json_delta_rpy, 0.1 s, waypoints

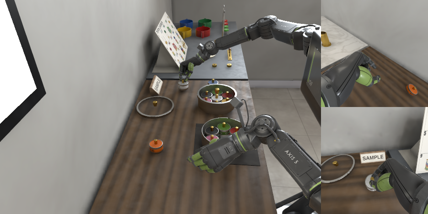R 578 -490 60, 25 55 -80, 90 -43 -1, 1, tips 15 34 124, 16 57 126, 6 44 71, -10 40 63, -21 39 57. L 492 238 186, 61 -46 -64, -61 -79 -1, 13, tips 15 -27 124, 15 -66 125, 7 -44 74, -10 -40 66, -21 -39 60. Base. Camera 466 875 778, 15 -83 -54, -99 -13 -7

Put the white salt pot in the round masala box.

{"right": {"position": {"x": -0.6, "y": 0.6, "z": 18.8}, "rotation": {"roll": 0.1, "pitch": 0.1, "yaw": 0.6}, "grip": 0.00, "thumb": {"thumb_x": 2.2, "thumb_y": 13.6, "thumb_z": -3.8}, "index": {"index_x": 2.4, "index_y": -14.0, "index_z": -4.9}, "middle": {"middle_x": 0.0, "middle_y": 0.0, "middle_z": -2.1}, "ring": {"ring_x": 0.0, "ring_y": 0.1, "ring_z": -1.9}, "little": {"little_x": 0.4, "little_y": -0.1, "little_z": -0.7}}, "left": {"position": {"x": -0.8, "y": 0.7, "z": 0.2}, "thumb": {"thumb_x": 0.1, "thumb_y": 0.2, "thumb_z": 0.0}, "index": {"index_x": -0.1, "index_y": 0.2, "index_z": 0.0}, "middle": {"middle_x": 0.0, "middle_y": 0.1, "middle_z": 0.0}, "little": {"little_x": 0.2, "little_y": 0.1, "little_z": 0.0}}, "base": {"forward": 0.2, "left": 0.3, "turn_left": 0.0}}
